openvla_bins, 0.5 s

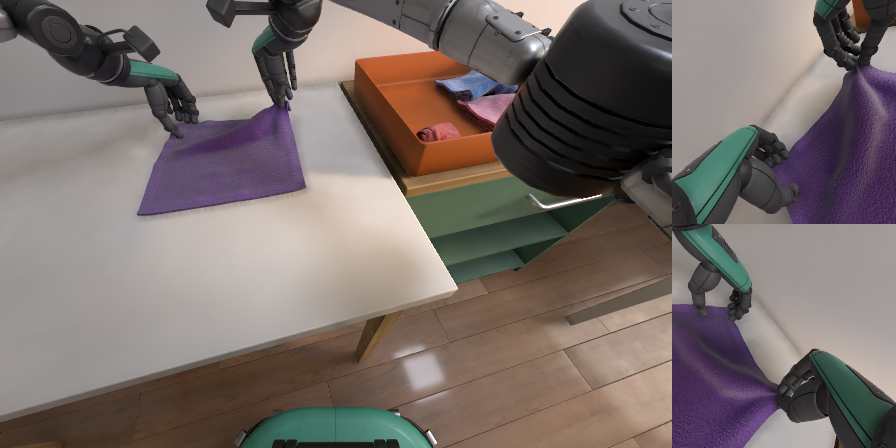R -117 -251 481, -1 56 83, -60 -66 44, 0, tips 15 40 124, 16 57 125, 4 53 126, -13 48 122, -27 50 109. L -308 -202 488, 1 57 82, -14 81 -57, 35, tips 15 -21 124, 21 -72 125, 4 -72 125, -13 -72 122, -27 -75 109. Base. Head 0 32. Camera 1088, 0 -60 -80

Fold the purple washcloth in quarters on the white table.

128 128 128 128 128 128 0 128 128 128 128 128 128 128 128 128 128 128 128 128 128 128 127 131 126 128 128 128 56 128 125 128 128 133 128 128 133 128 128 136 128 128 134 128 128 128 128 128 128
